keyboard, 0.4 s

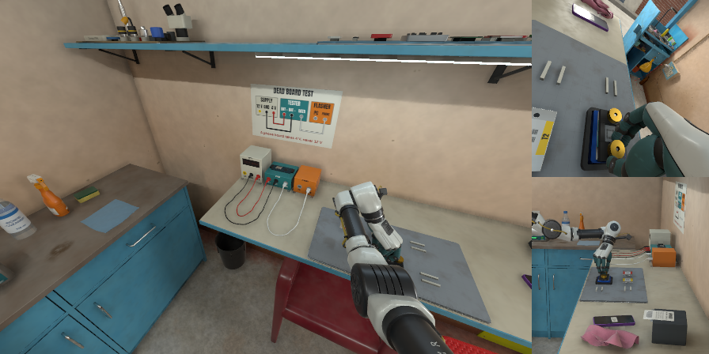R 393 603 423, 0 100 0, 65 0 -76, 19, tips 16 29 125, 24 63 125, 6 64 125, -10 43 56, -22 42 51. Base. Camera 653, 0 57 82, 100 0 0

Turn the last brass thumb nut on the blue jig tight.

> q39 z8 thumb 0 -7 0 index 0 6 0 middle 0 5 0
